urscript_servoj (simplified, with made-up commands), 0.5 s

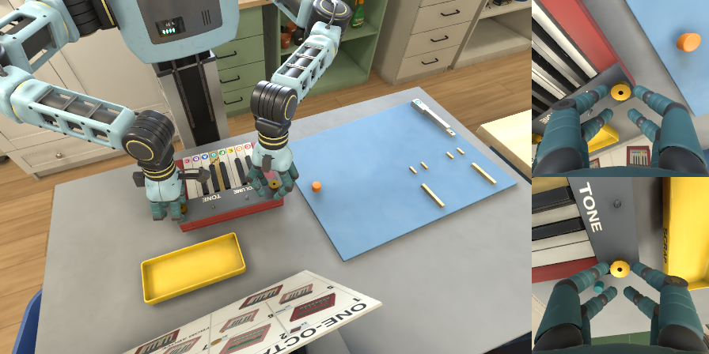R joints 96 40 -108 93 -88 82 -107, 496 -203 68, -4 -10 -99, 93 -36 0, 28, tips 19 -22 131, 19 23 131, -19 12 128, -19 -12 128. L joints 77 15 -82 73 -105 82 102, 554 17 69, 11 -11 -99, 71 71 0, 31, tips 19 24 131, 19 -23 131, -19 -18 130, -19 18 130. Torso joints 700. Base. Camera 922 -153 630, -57 24 -79, 45 89 -5
right: servoj([1.6770, 0.7045, -1.8896, 1.6262, -1.5378, 1.4230, -1.8692])
right: rq_move(190)
right: set_thumb([0.019, -0.022, 0.131])
right: set_index([0.019, 0.023, 0.131])
right: set_middle([-0.019, 0.012, 0.128])
right: set_ring([-0.019, -0.012, 0.128])
left: servoj([1.3442, 0.2704, -1.4292, 1.2780, -1.8372, 1.4225, 1.7812])
left: rq_move(184)
left: set_thumb([0.019, 0.024, 0.131])
left: set_index([0.019, -0.023, 0.131])
left: set_middle([-0.019, -0.018, 0.130])
left: set_ring([-0.019, 0.018, 0.130])
set_torso([0.700])
set_base([0.000, 0.000, 0.0000])

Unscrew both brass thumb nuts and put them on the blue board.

right: servoj([1.6709, 0.7167, -1.8823, 1.6105, -1.4075, 1.3798, -0.5811])
right: set_middle([-0.019, 0.021, 0.130])
right: set_ring([-0.019, -0.021, 0.130])
left: servoj([1.3648, 0.2176, -1.4344, 1.1335, -1.6360, 1.5086, 0.3457])
left: rq_move(189)
left: set_thumb([0.019, 0.023, 0.131])
left: set_index([0.019, -0.022, 0.131])
left: set_middle([-0.019, -0.022, 0.131])
left: set_ring([-0.019, 0.021, 0.131])
set_base([0.000, 0.000, 0.0002])
